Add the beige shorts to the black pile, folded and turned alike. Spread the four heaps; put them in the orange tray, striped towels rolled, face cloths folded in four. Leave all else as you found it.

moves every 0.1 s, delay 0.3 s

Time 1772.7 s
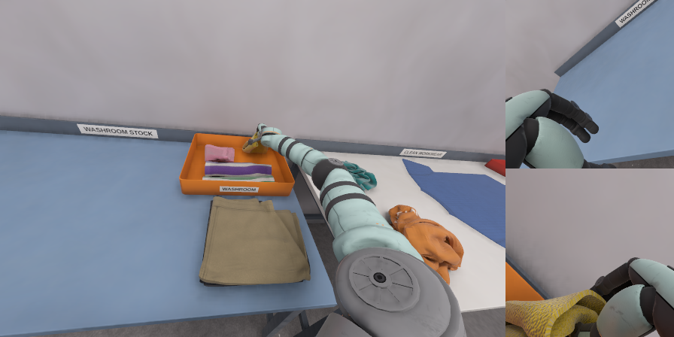C538 R520600444494582557492442581011t512525605i518547605m503548605e561568336 L359576239489598513562517424036t513485605i517437605m503437605e399530144 E460529

R502505492498500499500
R502505492
R501505492498500500500
R501505492498500500500
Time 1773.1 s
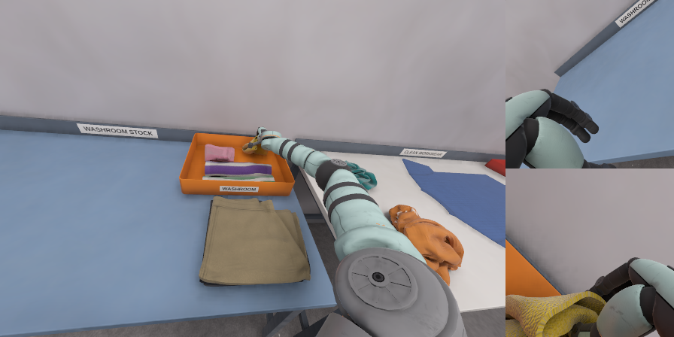C538 R521603441494583556491444582011t512525605i518547605m503548605e564568335 L359576239489598513562517424036t513485605i517437605m503437605e399529144 E460529

R501505492498500500500
R502506492498500500500
R501507492498500500500
R501507491498500500500
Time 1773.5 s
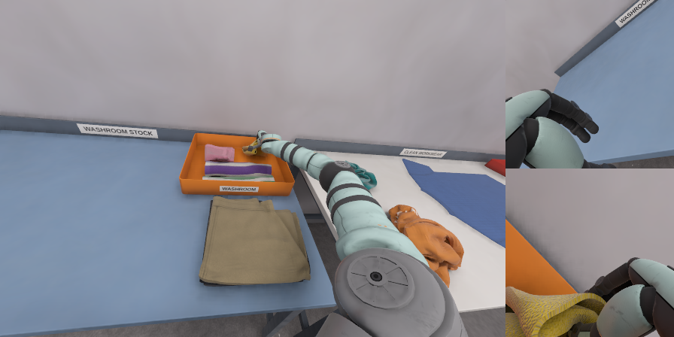C538 R521606438494584553491447584011t512525605i518547605m503548605e567568334 L359576239489598513562517424036t513485605i517437605m503437605e399529144 E460529

R501506492498500500500
R501503495
R500500497
hold
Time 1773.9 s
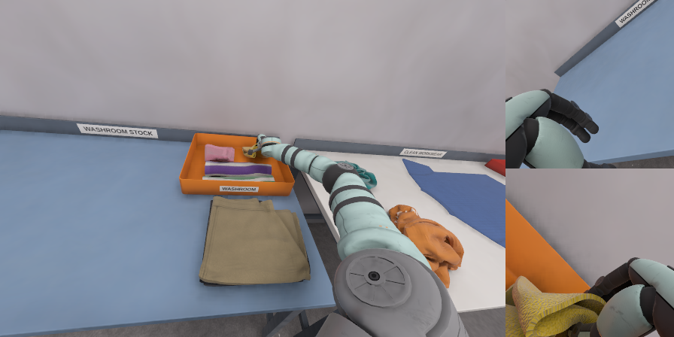C538 R521610435494586551491449585011t512525605i518547605m503548605e569569334 L359576239489598513562517424036t513485605i517437605m503437605e399529144 E460529

R501498499
hold
R501499498499500500500
R501501496
R501502495499500500500
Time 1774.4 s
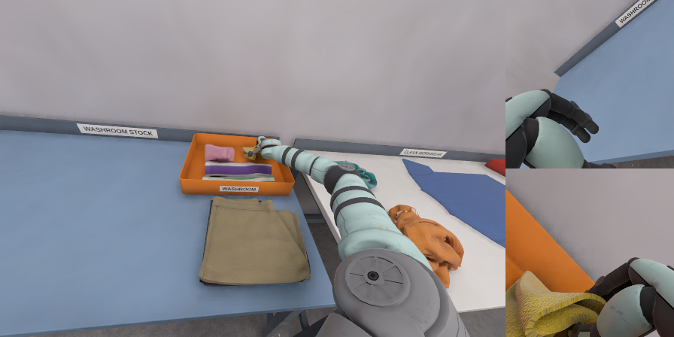C538 R521612434494587550491450586011t512525605i518547605m503548605e570569333 L359576239489598513562517424036t513485605i517437605m503437605e399529144 E460529

R501503496498500500500
R501503496
R500503495499500500500
R501502495498500499500
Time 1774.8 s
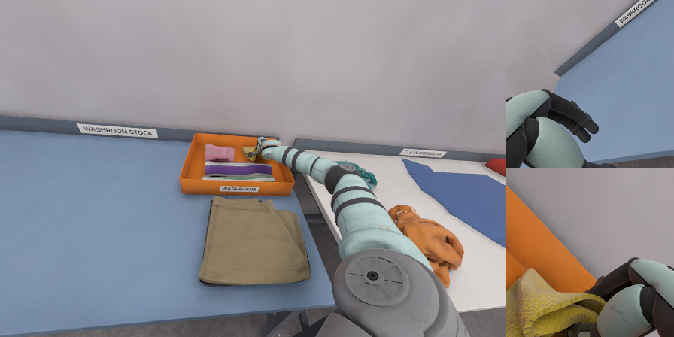C538 R522613433494587549491451587011t512525605i518547605m503548605e570569333 L359576239489598513562517424036t513485605i517437605m503437605e399529144 E460529

R501502496
R501502496499500500500
R501502496498500500500
R501501496498500500500
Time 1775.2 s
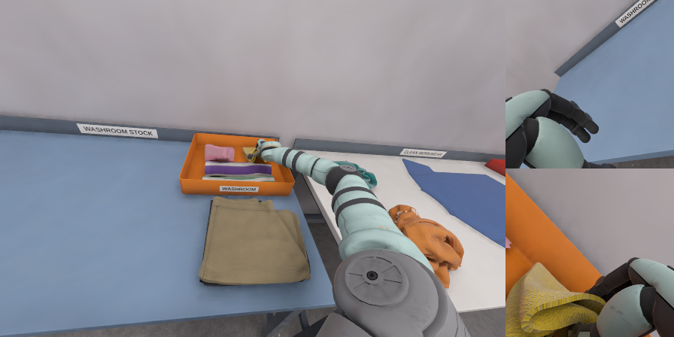C538 R522615431495589546490454588011t512525605i518547605m503548605e571570333 L359576239489598513562517424036t513485605i517437605m503437605e399529144 E460529

R501501496
R500501497499500500500
hold
hold
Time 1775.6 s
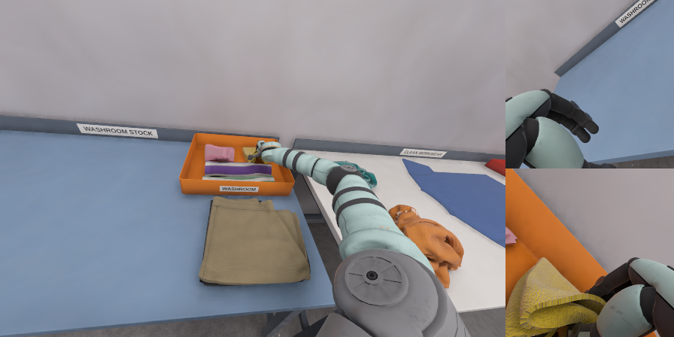C538 R522616430495590544490456589011t512525605i518547605m503548605e571570333 L359576239489598513562517424036t513485605i517437605m503437605e399530144 E460529

R501498499
R501499498
R501501497499500500500
R501502497498500500500
R501502497498500500500
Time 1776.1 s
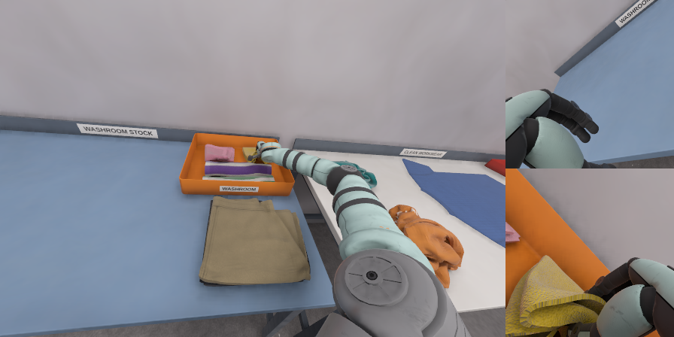C538 R522617430495590543490456589011t512525605i518547605m503548605e571570333 L359576239489598513562517424036t513485605i517437605m503437605e399529144 E460529

R500502496498500500500
R500502497497500500500
R501502498497500499500
R501501497498500499500
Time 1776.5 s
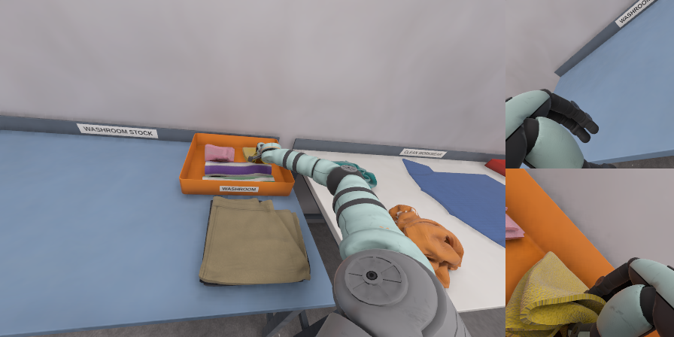C538 R522619429495591541490459591011t512525605i518547605m503548605e572570333 L359576239489598513562517424036t513485605i517437605m503437605e399529144 E460529

R501501497499500500500
hold
hold
hold
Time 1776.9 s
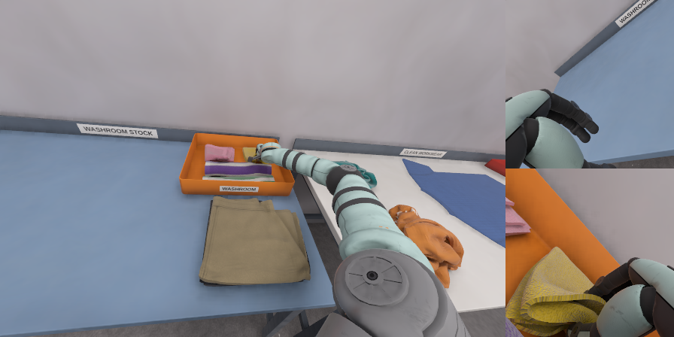C538 R522620428496593538490462592011t513525605i518547605m503548605e571569333 L359576239489598513562517424036t513485605i517437605m503437605e399529144 E460529

Rt500501499i500501500m500501500
Rt500495500i500509501m500509501
Rt500488500i500518501m500516501
Rt500486500i500519500m500516500
Rm500513499
hold
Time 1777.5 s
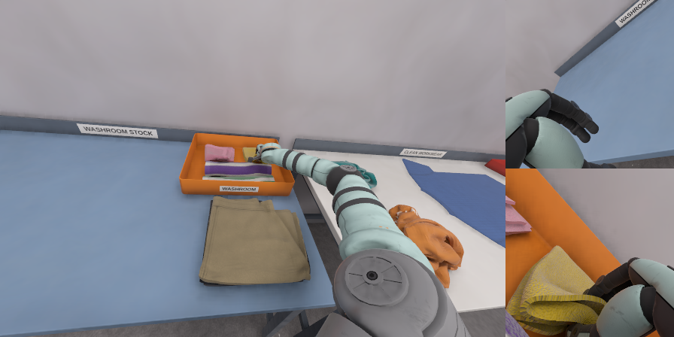C538 R522621428496593537490462592017t512523605i518552606m503552606e571570333 L359576239489598513562517424036t513485605i517437605m503437605e399530144 E460529

Rm500504500
hold
hold
hold
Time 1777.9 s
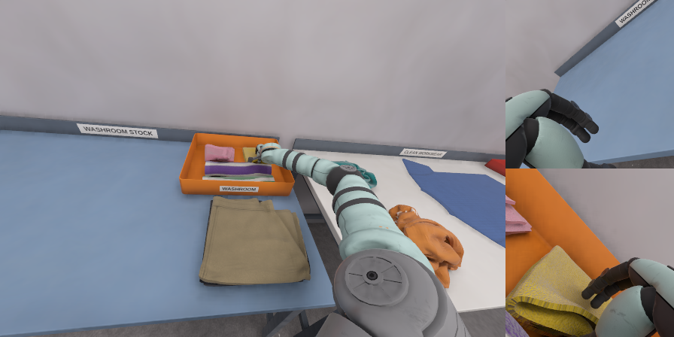C538 R522621428496593537490462592045t512510605i518568606m503568605e571570333 L359576239489598513562517424036t513485605i517437605m503437605e399529144 E460529

hold
R500497498
hold
R501496498
R501496498499500500500
R501495498498500500500
